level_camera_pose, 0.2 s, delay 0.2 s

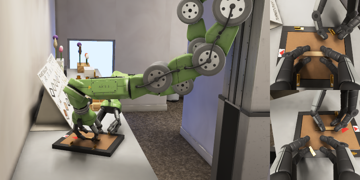R -112 466 1226, -16 75 -65, -97 0 24, 26, tips 19 -21 146, 18 21 147, -18 21 147, -18 -23 147. L -175 470 1172, 12 87 48, 97 0 -25, 26, tips 18 21 146, 18 -21 146, -18 -19 146, -18 22 146. Base. Camera 510, 1 23 97, 100 -4 0
R472617557484575435403500524026t500500500i500500500m500500500r500500500 L456617543512587548597500475026t500500500i500500500m500500500r500500500 B500500500

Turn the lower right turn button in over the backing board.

R467617556484574435403500524026r500504500 L457621543512587548597500475026m500491503r500497502
